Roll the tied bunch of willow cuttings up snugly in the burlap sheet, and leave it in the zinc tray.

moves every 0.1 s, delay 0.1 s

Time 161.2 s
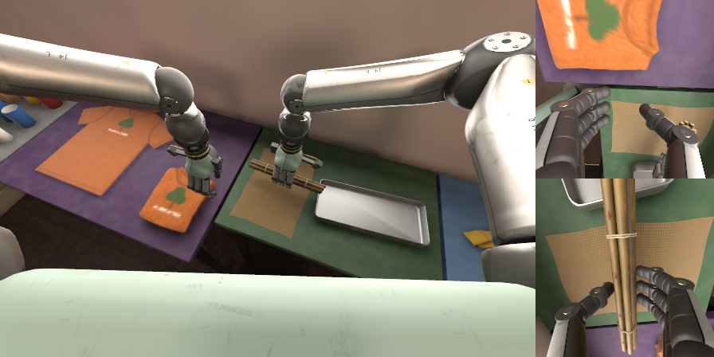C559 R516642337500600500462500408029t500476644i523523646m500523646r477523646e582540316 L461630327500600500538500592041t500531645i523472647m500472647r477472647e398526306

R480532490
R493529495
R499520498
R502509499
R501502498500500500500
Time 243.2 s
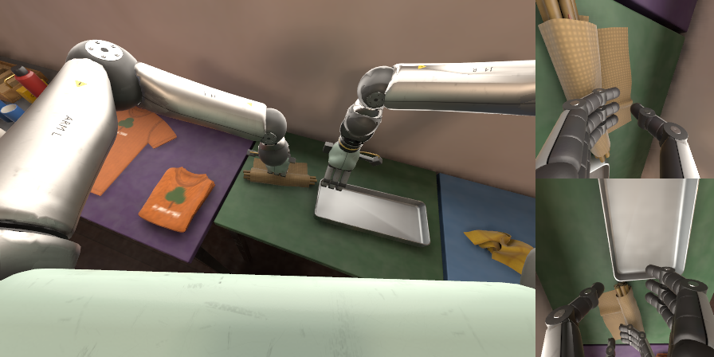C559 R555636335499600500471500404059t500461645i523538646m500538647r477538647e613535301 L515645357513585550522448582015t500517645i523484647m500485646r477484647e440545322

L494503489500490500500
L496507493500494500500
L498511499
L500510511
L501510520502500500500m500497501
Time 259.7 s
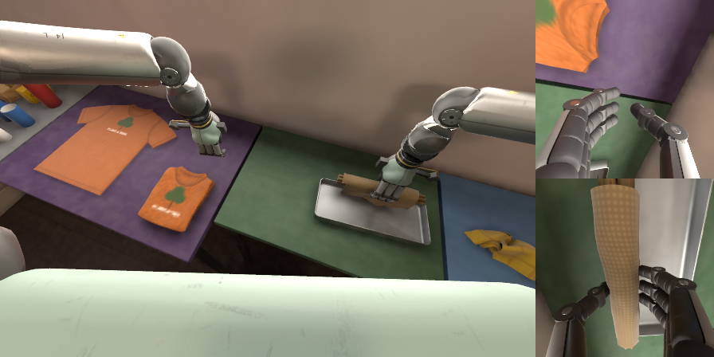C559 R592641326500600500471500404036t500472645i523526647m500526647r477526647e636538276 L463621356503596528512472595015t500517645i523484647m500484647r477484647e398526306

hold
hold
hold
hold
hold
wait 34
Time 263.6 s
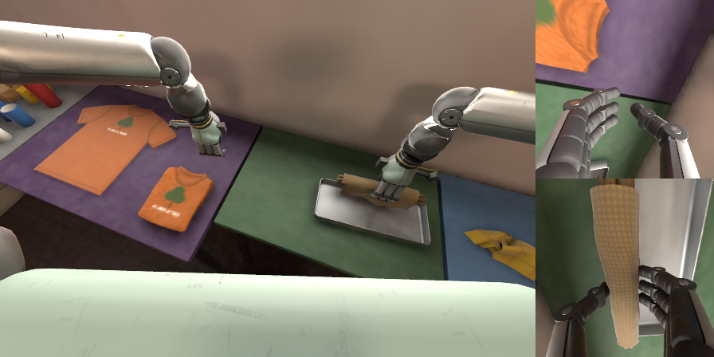C559 R592641326500600500471500404036t500473645i523526647m500526647r477526647e636538276 L463621356503596528512472595015t500517645i523484647m500484647r477484647e398526306

hold
hold
hold
hold
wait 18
R498506495
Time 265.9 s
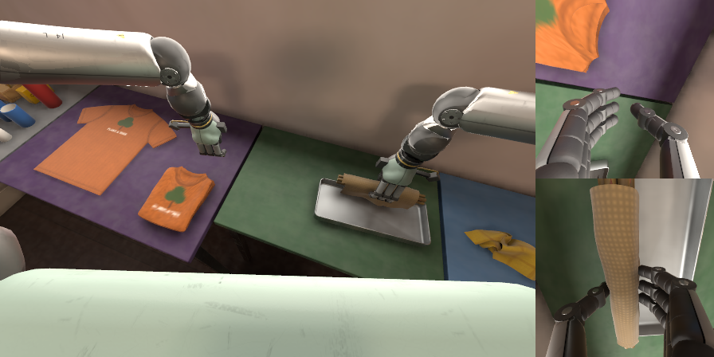C559 R592641326500600500471500404035t500473645i523526647m500526647r477526647e636538276 L463621356503596528512472595015t500517645i523484647m500484647r477484647e398526306

R497514491
R496517488
R496515487
R496513485
R495511485
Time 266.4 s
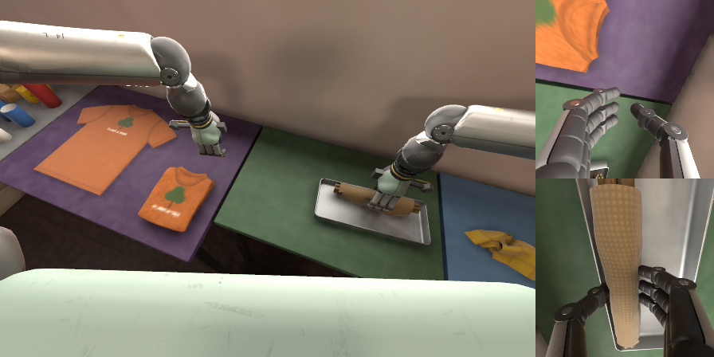C559 R590649321500600500471500404035t500473645i523526647m500526647r477526647e637541275 L463621356503596528512472595015t500517645i523484647m500484647r477484647e398526306

R495509485
R495507487
R496505489
R498503492
R499501495
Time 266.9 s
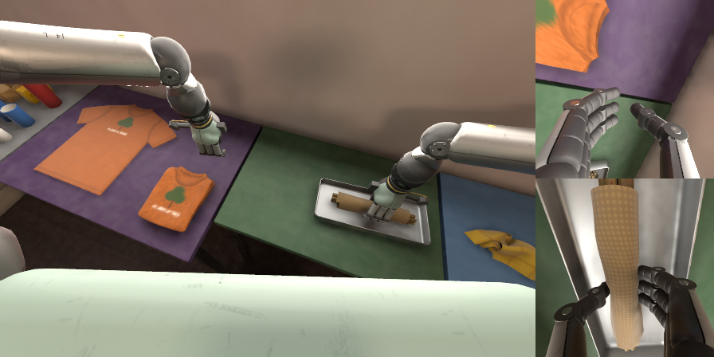C559 R588653314500600500471500404035t500473645i523526647m500526647r477526647e638544274 L463621356503596528512472595015t500517645i523484647m500484647r477484647e398526307

hold
hold
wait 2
R500499499
hold
hold
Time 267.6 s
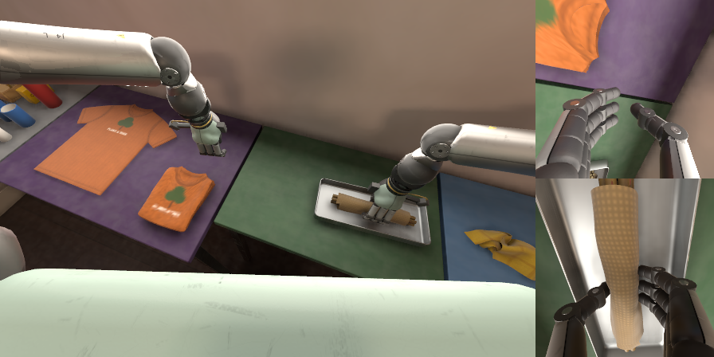C559 R588653314500600500471500404035t500473645i523526647m500526647r477526647e638544273 L463621356503596528512472595015t500517645i523484647m500484647r477484647e398526307

hold
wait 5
Rt500520493i500490497m500489497r500489497
Rt500509497i500497499m500497499r500497499
Rt500495500i500506500m500506500r500506500
Rt500489500i500509500m500509500r500510500
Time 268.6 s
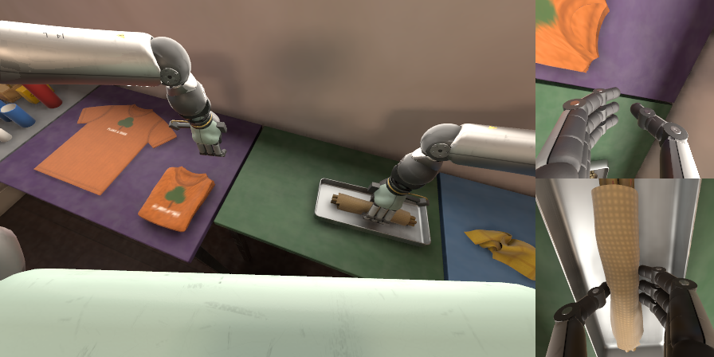C559 R588653314500600500471500404036t500473645i523527647m500527647r477527647e638544273 L463621356503596528512472595015t500517645i523484647m500484647r477484647e398526307

Rt500488500i500509500m500509500r500510500
Ri500505500m500506500r500506500
Rt500496500m500502500r500502500
Rt500499500
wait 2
R499493499
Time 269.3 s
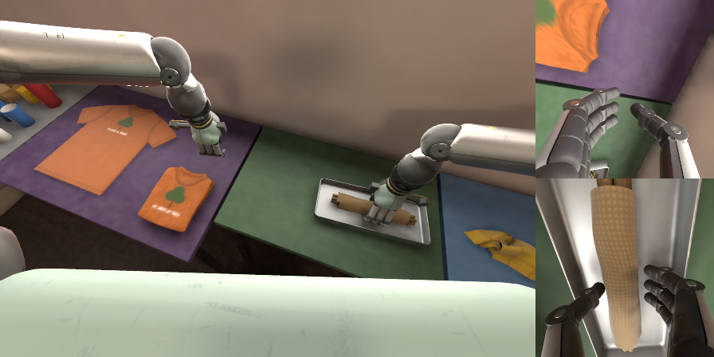C559 R588653314500600500471500404056t500462645i523536647m500536647r477536647e638544273 L463621356503596528512472595015t500517645i523484647m500484647r477484647e398526307

R499481499
R498468499
R495457499
R491454500
R484456501e494480507
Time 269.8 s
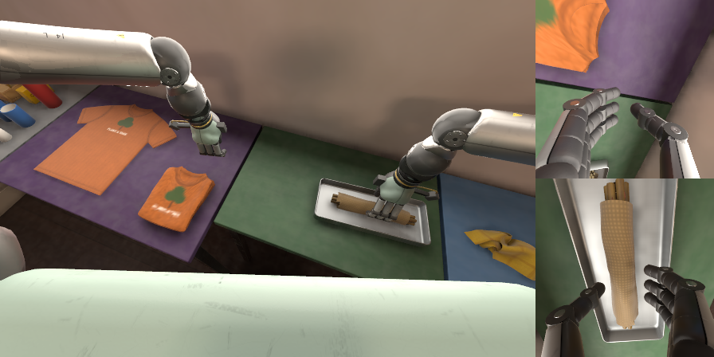C559 R587641314500600500471500404056t500462645i523536647m500536647r477536647e639540270 L463621356503596528512472595015t500517645i523484647m500484647r477484647e398526307

R480462502e491477512
R482470502e492479511
R488481500e493483508
R494491499
hold
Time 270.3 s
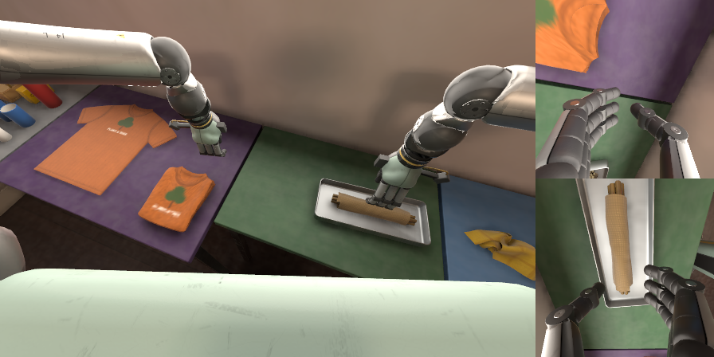C559 R580623315500600500471500404056t500462645i523536647m500536647r477536647e637530273 L463621357503596528512472595015t500517645i523484647m500484647r477484647e398526307

hold
hold
hold
hold
R498499499
hold
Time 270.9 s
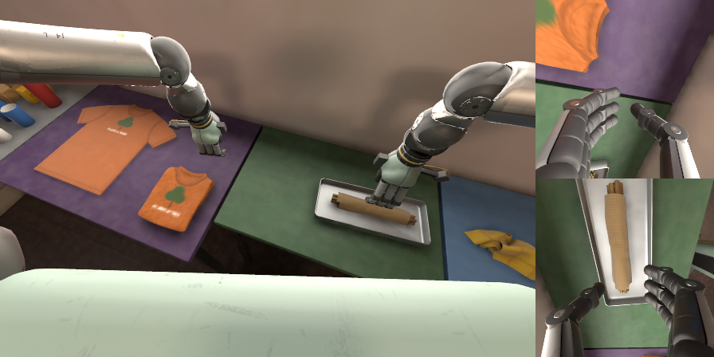C559 R579622315500600500471500404056t500462645i523536647m500536647r477536647e636529274 L463621356503596528512472595015t500517645i523484647m500484647r477484647e398526307

hold
hold
hold
hold
hold
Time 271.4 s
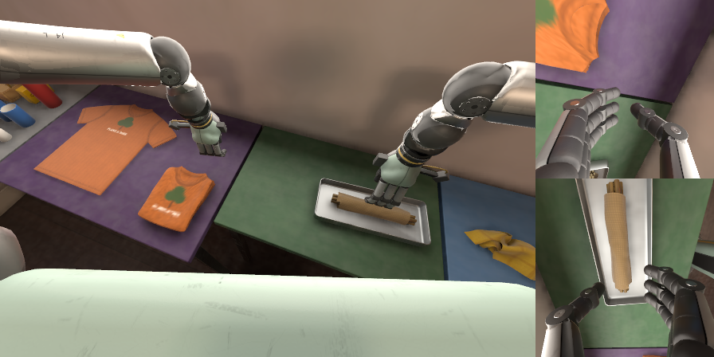C559 R579622315500600500471500404056t500462645i523536647m500536647r477536647e636529274 L463621356503596528512472595015t500517645i523484647m500484647r477484647e398526307

hold
hold
hold
hold
hold
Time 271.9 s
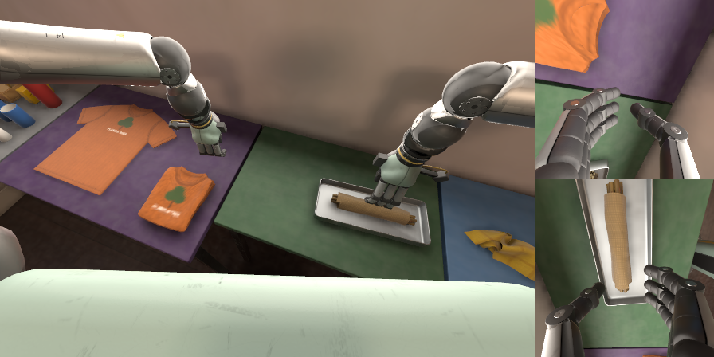C559 R579622315500600500471500404056t500462645i523536647m500536647r477536647e636529274 L463621356503596528512472595015t500517645i523484647m500484647r477484647e398526307

done
